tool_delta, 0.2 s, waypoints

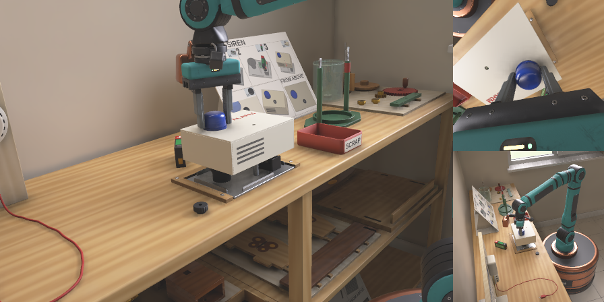R -39 220 839, -1 100 0, -92 -1 -40, 49. Camera 358, -2 33 94, 100 6 0

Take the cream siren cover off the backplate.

R501532447500500500490
